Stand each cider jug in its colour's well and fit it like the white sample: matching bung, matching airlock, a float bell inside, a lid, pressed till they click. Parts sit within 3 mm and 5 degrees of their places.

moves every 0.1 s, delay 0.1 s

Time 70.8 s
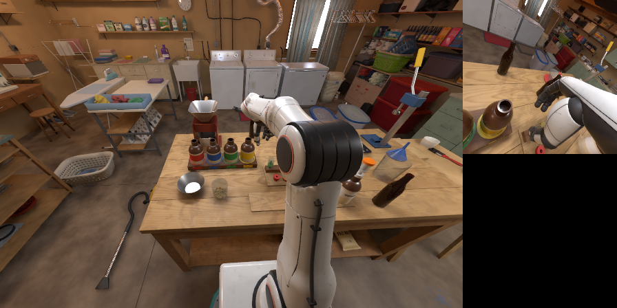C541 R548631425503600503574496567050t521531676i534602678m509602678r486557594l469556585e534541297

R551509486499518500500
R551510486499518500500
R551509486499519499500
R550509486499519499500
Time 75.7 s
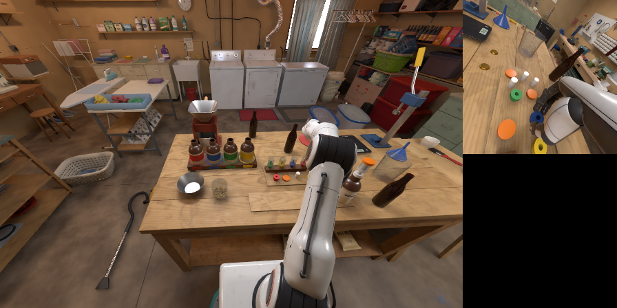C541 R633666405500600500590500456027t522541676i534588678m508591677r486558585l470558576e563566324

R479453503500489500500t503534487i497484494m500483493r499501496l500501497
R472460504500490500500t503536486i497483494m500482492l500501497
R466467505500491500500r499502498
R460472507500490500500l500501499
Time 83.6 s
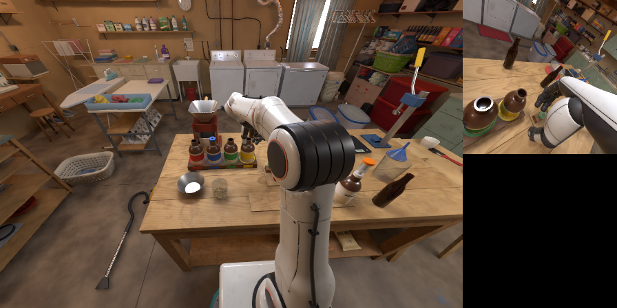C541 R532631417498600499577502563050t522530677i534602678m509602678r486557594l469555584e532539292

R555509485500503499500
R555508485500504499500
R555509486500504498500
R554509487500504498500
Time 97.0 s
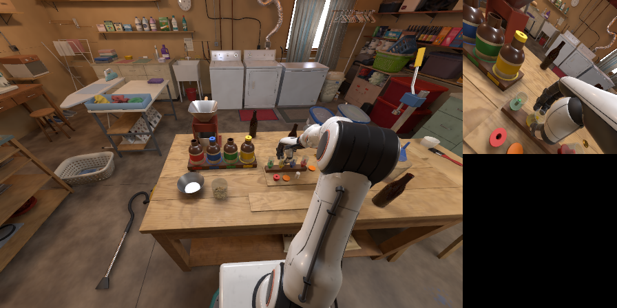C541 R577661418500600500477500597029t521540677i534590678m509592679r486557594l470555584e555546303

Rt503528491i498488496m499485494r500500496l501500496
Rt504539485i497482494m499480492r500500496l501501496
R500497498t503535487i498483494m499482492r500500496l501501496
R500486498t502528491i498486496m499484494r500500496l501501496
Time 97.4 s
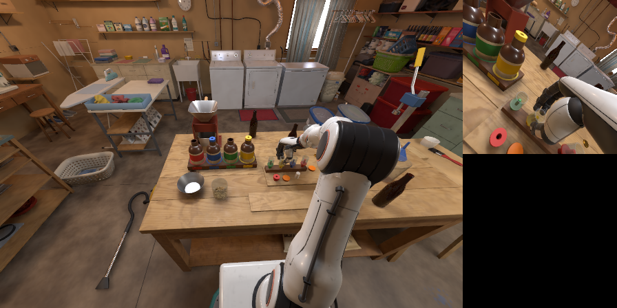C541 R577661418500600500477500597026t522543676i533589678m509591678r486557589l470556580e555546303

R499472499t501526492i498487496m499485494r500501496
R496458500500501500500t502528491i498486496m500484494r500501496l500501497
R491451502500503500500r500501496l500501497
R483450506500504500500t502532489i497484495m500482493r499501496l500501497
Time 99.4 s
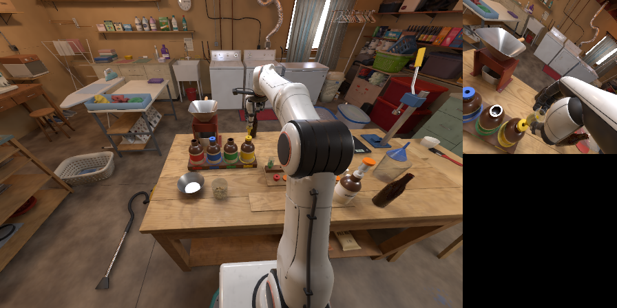C541 R525609440500600500497500600026t522543676i535589678m509591678r486561580l469559572e536544303

hold
Rl501499500
hold
hold
hold
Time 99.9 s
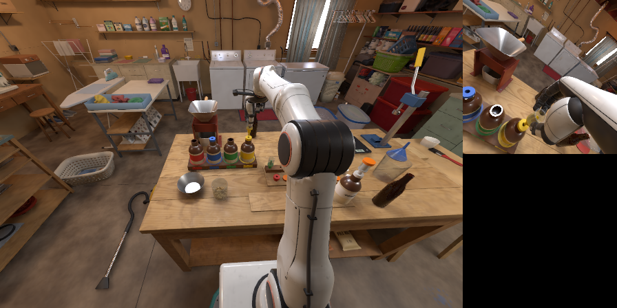C541 R525609440500600500497500600026t522542676i534589678m509591678r485562579l469559572e536544303

R501499499
R502499499
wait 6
R500503500
R500507501499500500500
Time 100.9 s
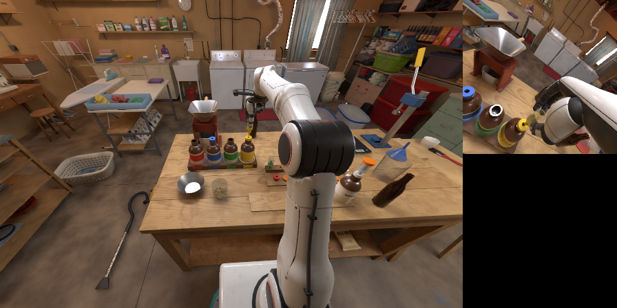C541 R525609440500600500497500600026t522542676i534589678m509591678r485562579l469559572e536544303

R500510501
R500509500
R500509499
R500510498
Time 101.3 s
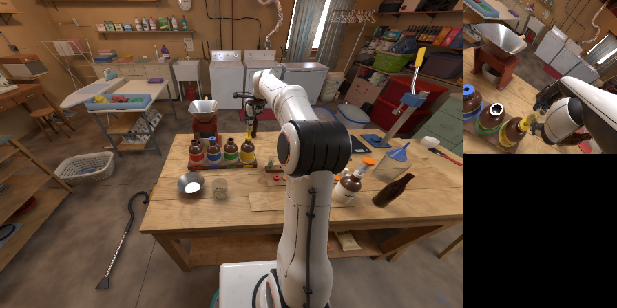C541 R525613441500600499497501600026t522542676i534589678m509591678r485562579l469559572e536545304

R501512498
R501511499
R501509499
R500508498
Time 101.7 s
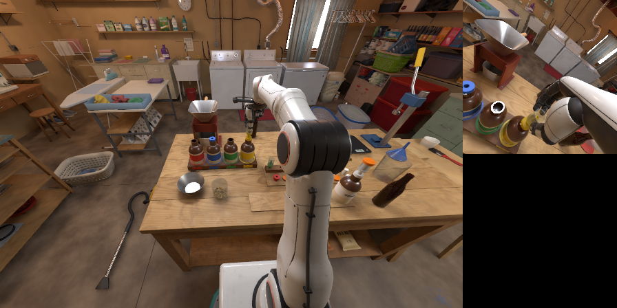C541 R525618441500600499497501600026t522542676i534589678m509591678r485562579l469559572e536545305

R500511497t503531489i497485495m499484493
R501513498t503535488i497483495m499482493
R501513498t504538485i497482493m499480492
Ri497482494
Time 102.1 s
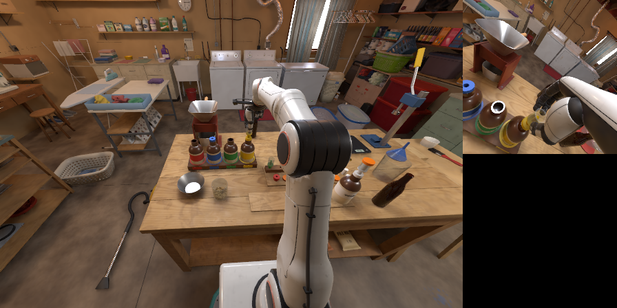C541 R525619441500600500497500600026t522542676i534589678m509591678r485562579l469559572e536545305

hold
hold
R500505498t502519494i499491497m500490496
R500500499t500500501i500499500m500499500l500500501
R500498499t500499500i500501500m500501500l500500501
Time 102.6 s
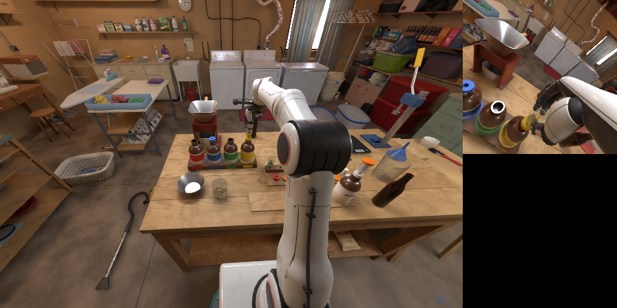C541 R525619441500600500497500600026t522543676i534589678m509591678r485562579l469559572e536545305

R500496498t500499500i500502500m500501500l501500500
R500495498t500499500i500502500m500502500l501500500
R501492498t500498500i500502500m500502500
R501482498t500492500i500509500m500508499r501497504l501497503
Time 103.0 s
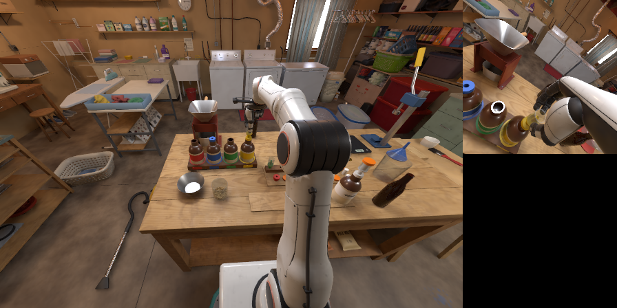C541 R525618441500600499497501600032t522539676i534592678m509594678r485562579l468559572e536545304

R504473498500501500500t500499500i500502500m500502499r501497505l501497504
R516475497500502499500t500502500m500499500r500499503l501497504
R531487495500502499500r500497505l501499506
R544502493500503498500t500501500m500498500r500496505l501500506
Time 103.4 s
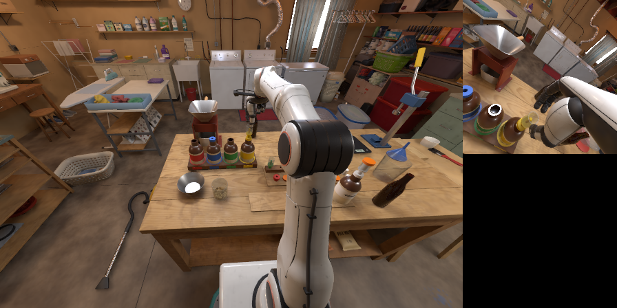C541 R530608440501600499499501600036t522538676i534595678m509596678r486559584l469556576e537544303

R551512492500504498500m500499500r500497505l501499504
R551517492500504498500r500500503l501500503
R552519492500503498500r500500503l500500503
R552519492500503497500l500500502
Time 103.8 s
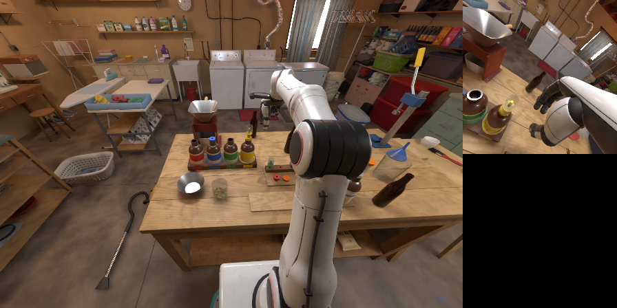C541 R551614437503600499504501600035t522538676i534594678m509595678r486556590l470555583e542543301

R553519492500504497500r500501502
R551518492500504497500r500501502l501500501
R551519492500504497500
R552519492500504497500r500501501
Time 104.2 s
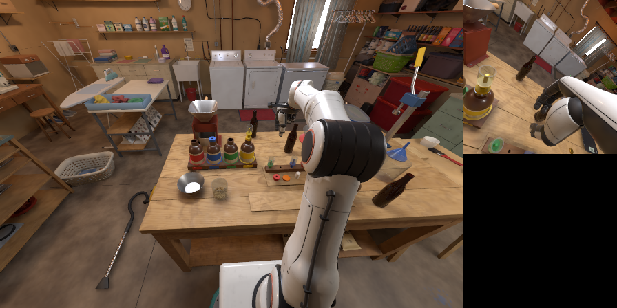C541 R574623434506600499509501600035t522538676i534594678m509595678r486556593l470555585e548544302

R552519492500504497500
R552519492500504497500
R551518492500503497500
R552518492500503497500
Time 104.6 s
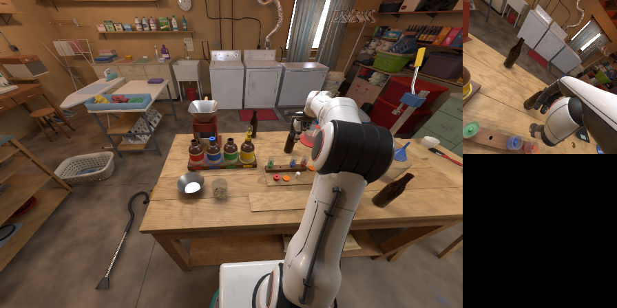C541 R596631431509600498515501599035t522538676i534594678m509595678r486557593l470555585e555547304

R552518492500504497500
R551518492500504497500
R551519492500504497500
R552518492500504497500
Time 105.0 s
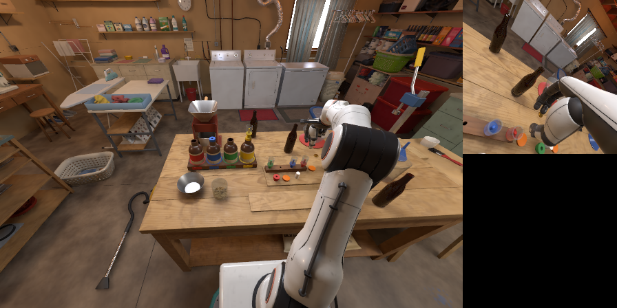C541 R619640428512599496520501598035t522538676i534594678m509595678r486557593l470555585e563552308

R551518492500504497500
R551518492500504497500
R550518492500504497500
R550519492500503497500
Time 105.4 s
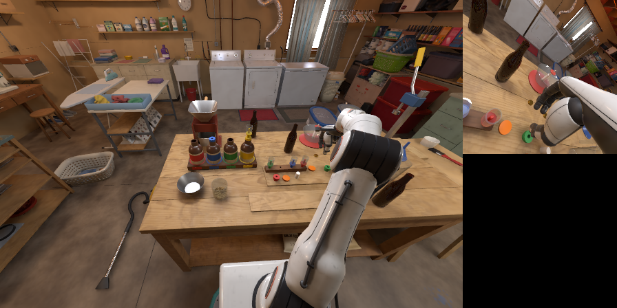C541 R642648425515599495526501597035t522538676i534594678m509595678r486557593l470555585e573559312

R548521493501503497500
R539525494501503497500
R527527496500503497500
R514522498
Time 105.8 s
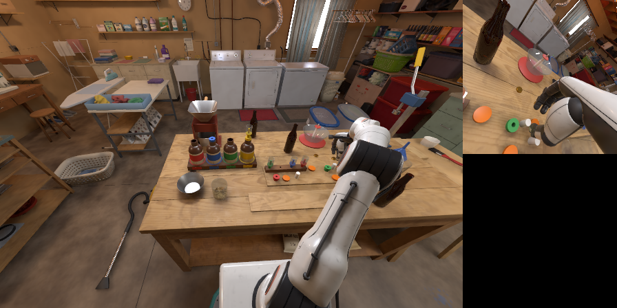C541 R661659422517598494530501595035t522538676i534594678m509595678r486557593l470555585e582569316

R504514499
R499506499
R498503500
hold
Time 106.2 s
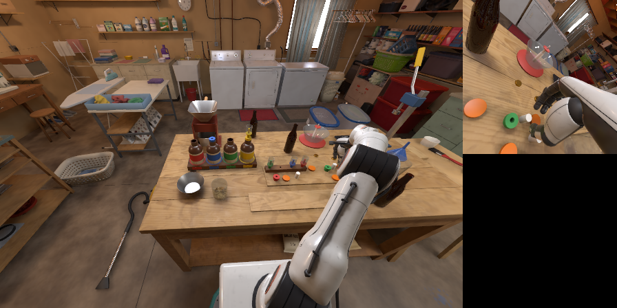C541 R664665422518598493531501595035t522538676i534594678m509595678r486557593l470555585e583570316

hold
hold
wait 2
R498499499
R497499499
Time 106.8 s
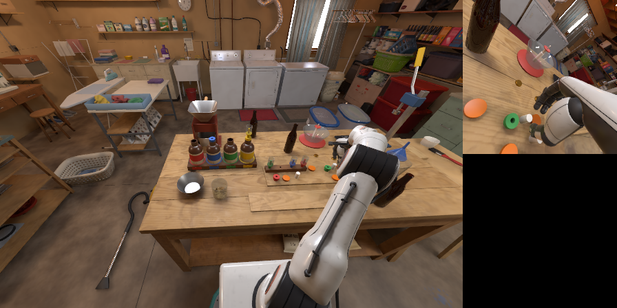C541 R663665422519598493531500595035t522538676i534594678m509595678r486557593l470555585e583570316

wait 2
R499498499
hold
R498503499
R497512499
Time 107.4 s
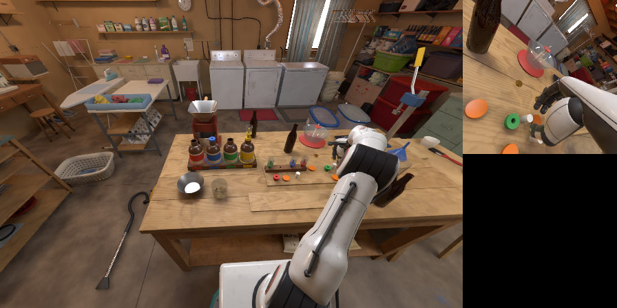C541 R663666422519598494531500595035t522538676i534594678m509595678r486557593l470555585e583570316

R496518500
R498516500
R499511499t500504500i500495500m500495500
R499507498t500510500i500489500m500489500
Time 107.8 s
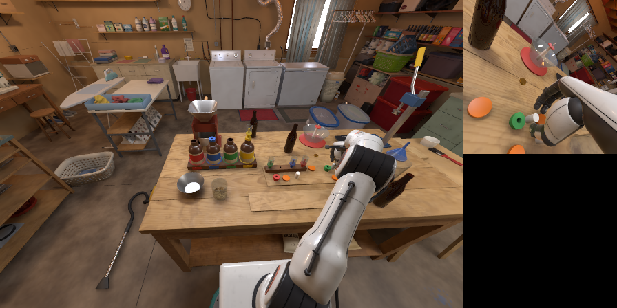C541 R662673423518598493531501595033t522539676i534593678m509594678r486557593l470555585e583572318

Rt500510500m500490500
Rt500503500m500495500
Rt499498500i499500500
Rt500501499i499499500m500498499r500500499l500500498
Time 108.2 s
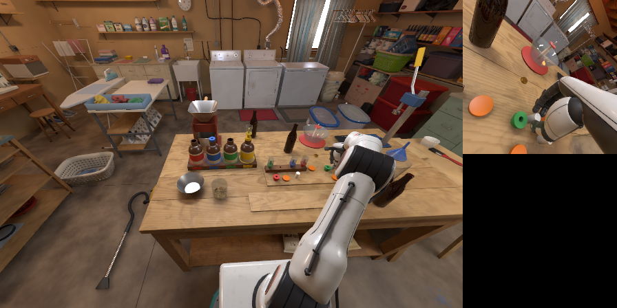C541 R662674423519598493531500595018t522545676i534584678m509585678r486557593l470555585e583573318

Rr500500496l500500497
Rt500503499m500498499l501500496
Rt500502500r500500496l501501496
R498492499r499501497
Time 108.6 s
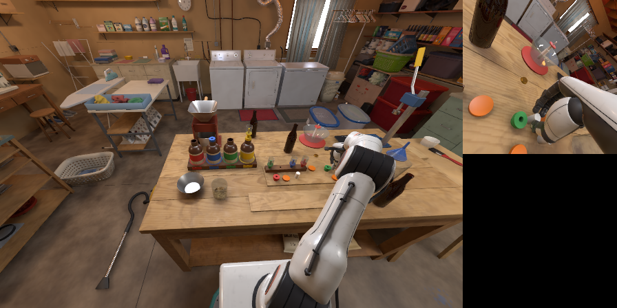C541 R662674423519598494531500595016t522546676i533583678m509585678r486557589l470556581e583573318

R498480499501500502500l500501498
R492468500t500503500i500499500r499501498
R482460501501499501500m500498499
R469459503i500498499m500497499r500501499l500500499
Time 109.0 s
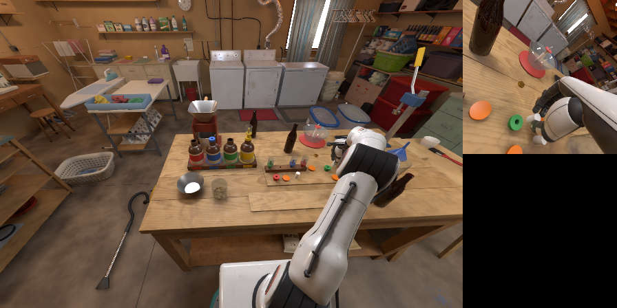C541 R660664423517598495531500595016t522546677i533583678m509585678r486558587l470557579e582570316

R460465504t500503499
R453471505499499501500
R451474505
R450475505
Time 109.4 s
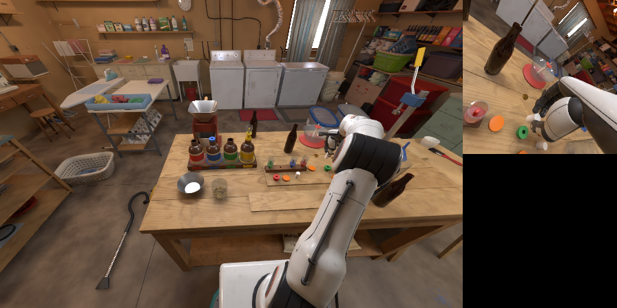C541 R640649425517599496529499596015t522546677i533582677m509584678r486558586l469557578e570557311

R450476505499499500500
R450476506
R450476506
R451476505499499501500
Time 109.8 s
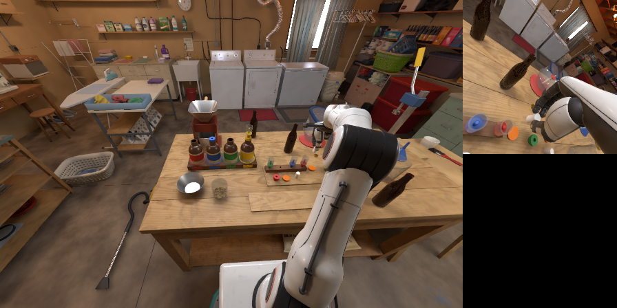C541 R619639428517598496529499596015t522546676i533582677m509584678r486558586l469557578e559549307

R451476505
R451476505500499501500
R450476505
R451476505499499500500
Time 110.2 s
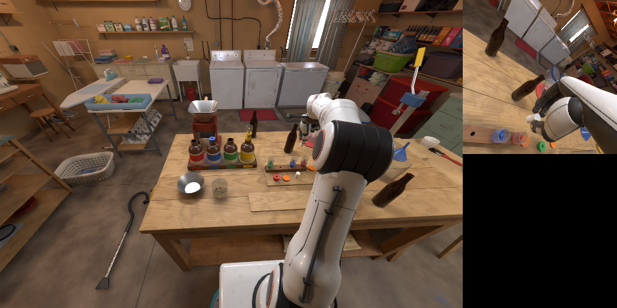C541 R598629431517599496528499596015t522546676i533582677m509584678r486558586l469557578e551545303

R452476506
R452476506500499501500
R452476505500499501500
R452476505
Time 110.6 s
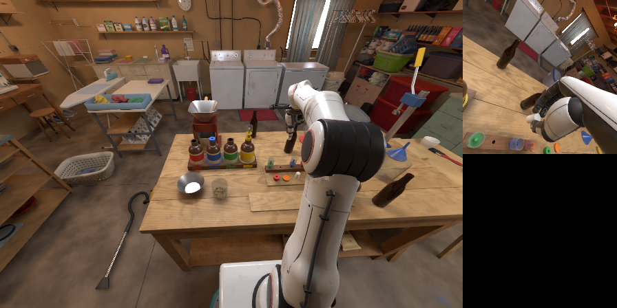C541 R580620433517598496527499596015t522546676i533582677m509584678r486558586l469557578e546543301

R451475506499499501500
R451476505499498501500t499504499i500499500m500498500
R452476505
R452476505
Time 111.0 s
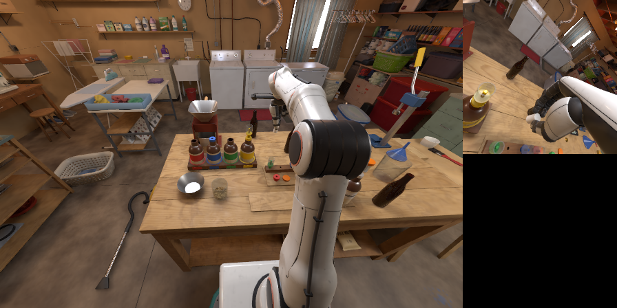C541 R556608436517598496525500597015t521547676i534582678m509584678r486558586l469557578e539543301

R452477505
R451477505500499500500
R452478505
R458486505500499501500
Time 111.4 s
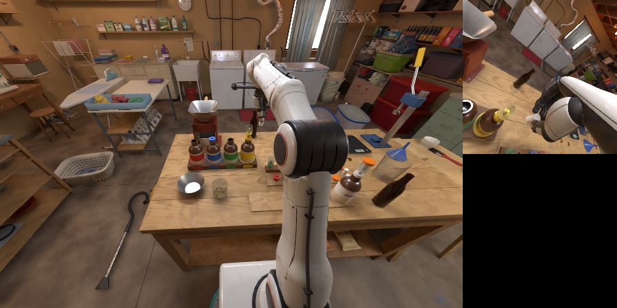C541 R535598439517598496525500597015t521547676i534582678m509584678r486558586l469557578e532545305

R467499504
R480509502
R491511500
R499509499
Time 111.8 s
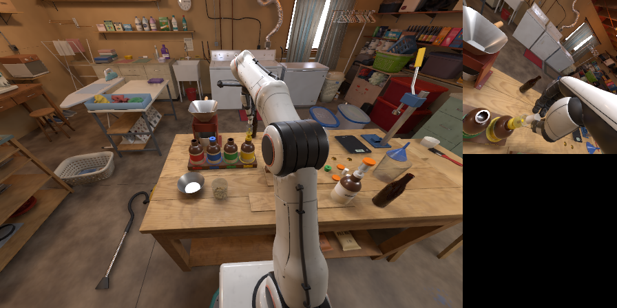C541 R524600440517598496524500597015t521547676i534582678m509584678r486558586l469557578e529547308

R501505499
R502502498t501504499m500497499
hold
R501499499
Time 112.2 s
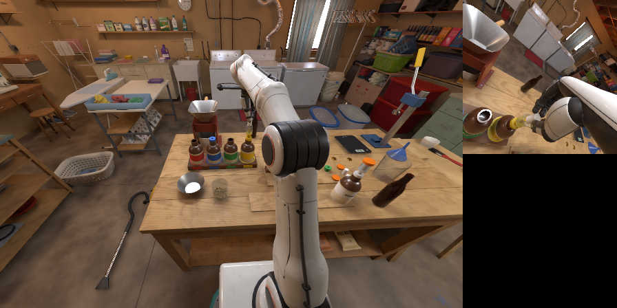C541 R524602440517599496524500597015t522547676i534582678m509584678r486558586l469557578e529547307

hold
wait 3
R502500498
R503500498
hold
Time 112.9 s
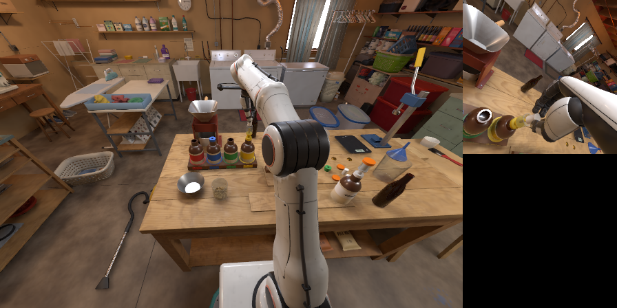C541 R525602440517599496524500597015t522547676i534582678m509584678r486558586l469557578e529547307

hold
hold
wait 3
R500500502499500498500
R499501504499500496500
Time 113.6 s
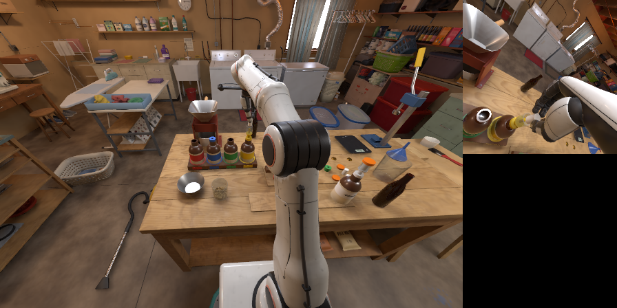C541 R525602441518598496524500597015t522547676i534582678m509584678r486558586l469557578e529547308

R499502503
R500502500
R501506498
R501512498
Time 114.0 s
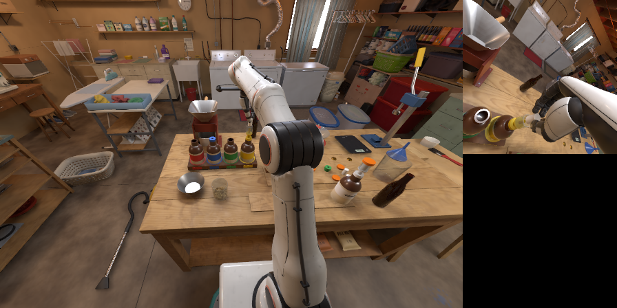C541 R525604442520598495524500597015t522547676i534582678m509584678r486558586l469557578e528548309

R501514499
R501514499
R501510499
R501505499t500503499
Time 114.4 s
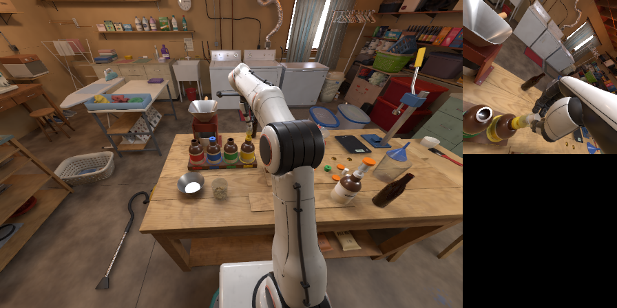C541 R525610441520598495524500597015t522547676i534582678m509584678r486558586l469557578e528548309

Rt500501500i500499500m500499500
Rt500499500i500501500m500501500
Rt500499500i500502500m500501500
Rt500498500i500503500m500502500
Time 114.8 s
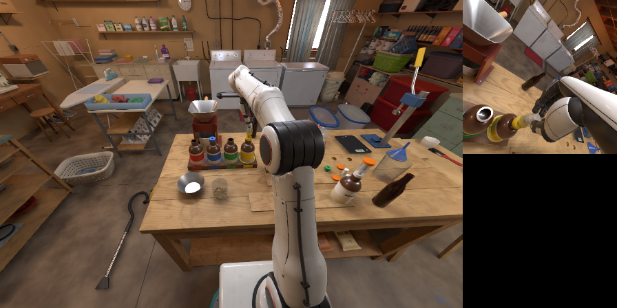C541 R525611442520598495524500597017t522545676i534583678m509585679r486558586l469557578e528548309

Rt500497500i500503500m500503500
Rt500495500i500507500m500507500r500500501l500500501
Rt500497500r500500503l500500502
Rt500499500m500503499l501498504
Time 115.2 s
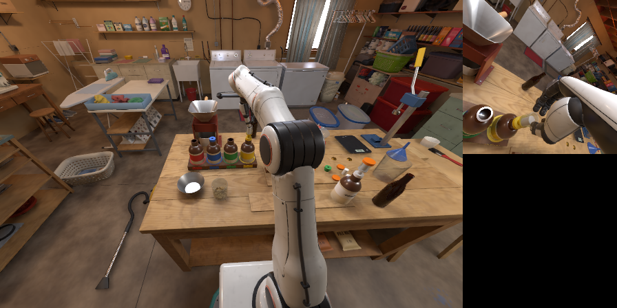C541 R525611442520598495524500597028t522541676i534590678m509591679r486558587l469557579e528548309

Rr500500503l501498504
Rt500498500i500503500m500502499r500500503l501499503
R501495498t500497500i500504500m500503500r500500503l501500502
R501491498r500500503
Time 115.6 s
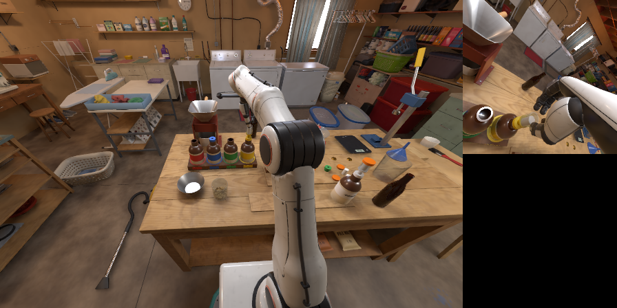C541 R525610441520598495524500597033t521540676i534593678m509594678r486558591l470555583e528548309

Rr500499502
R500497499l500501501
hold
hold
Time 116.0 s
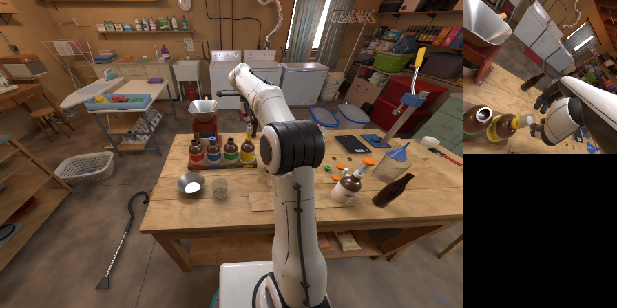C541 R525609442520598495524500597035t521538676i534595678m509594678r486557594l470556585e528548309

R507491497500501500500t500497500i500503500m500503500
R516485496500503501500t500492500i500507500m500508500
R532491494501506501500
R545505491501508502500
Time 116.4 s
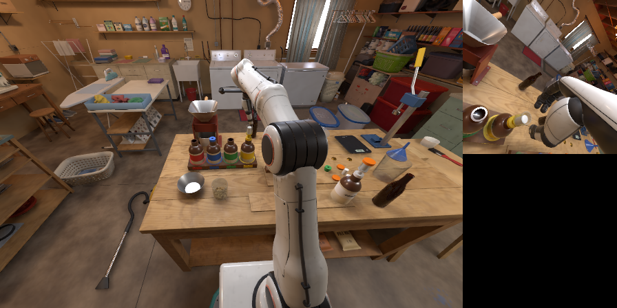C541 R529605441519598495527500596045t521533677i534600678m509600678r486557594l470556585e529547308

R553516490500509502500
R554519490501509502500
R553520490501509502500
R553520489501509502500
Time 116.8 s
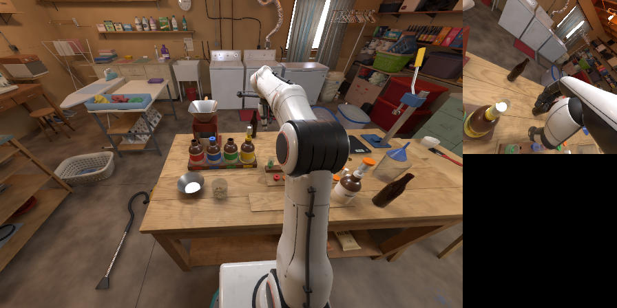C541 R554613436514599493541500591050t521531676i534602678m509602678r486557594l470556585e537545304

R552520489501509501500
R551520490501509501500
R552520490502510501500
R553521489502510501500
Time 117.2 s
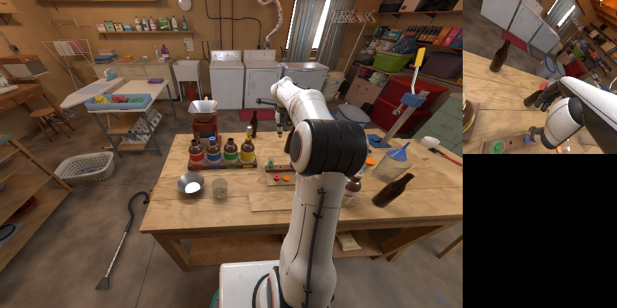C541 R576623432510599493553500585050t521531676i534602678m509602678r486557594l470556585e543544304

R552520489501509501500
R552520490501509501500
R552520490502509501500
R552521489502509501500
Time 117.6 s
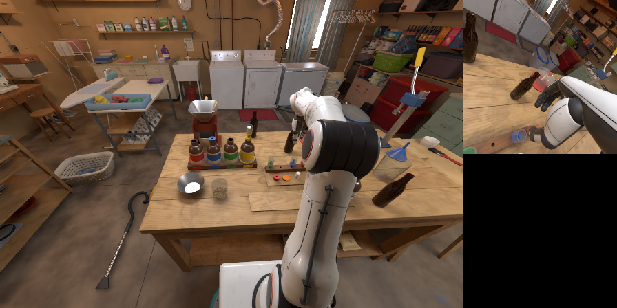C541 R599632428506600494564501577050t521531676i534602678m509602678r486557594l470556585e550546305

R551520489502509501500
R552521489502509501500
R552520490502509500500
R551520490502509500500
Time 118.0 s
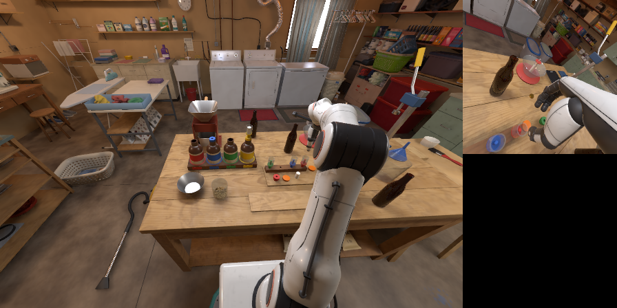C541 R621641424503600495574501567050t521531676i534602678m509602678r486557594l470556585e558550309

R551520489502510500500
R551521489503510500500
R548525490503509500500
R542530492502509500500
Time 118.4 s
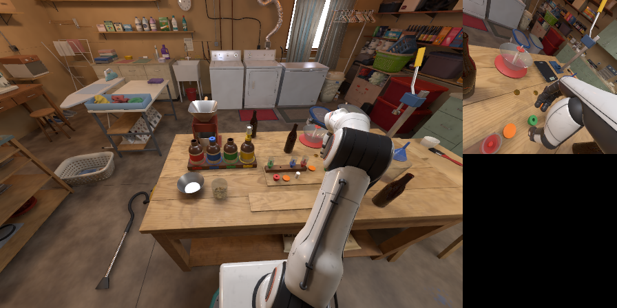C541 R643652420500600498583501556050t521531676i534602678m509602678r486557594l470556585e568557313

R530535494502508500500
R516535496502506499500
R506526498
R500516500
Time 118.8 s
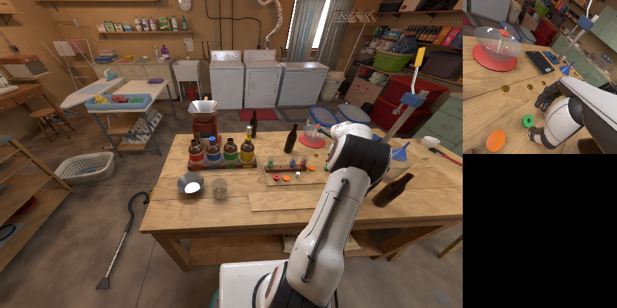C541 R652666418499600500587501548050t521531676i534602678m509602678r486557594l470556585e573563316

R498508500
R499504499
hold
hold
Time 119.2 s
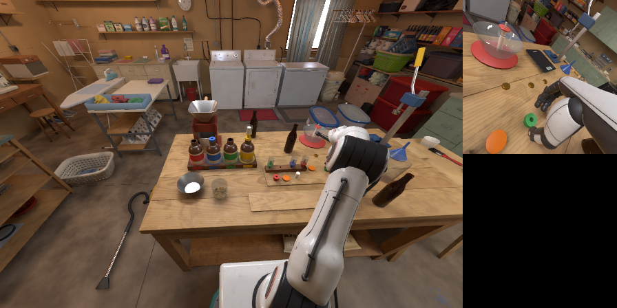C541 R652669419500600500587500549050t521531676i534602678m509602678r486557594l470556585e574564317

hold
hold
R498498500
R497498500
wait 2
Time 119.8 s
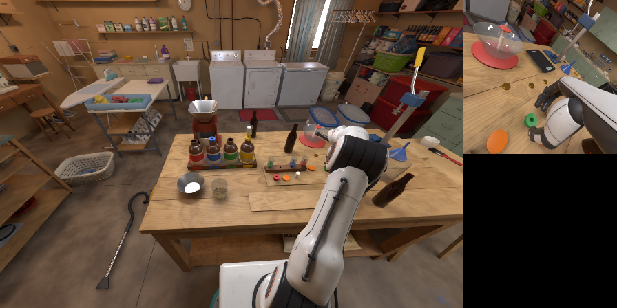C541 R652669419500600500587500549050t521531676i534602678m509602678r486557594l470556585e573564317

hold
R497505500
R496512501
R497517501
R499514500t500504500i500498500m500497500
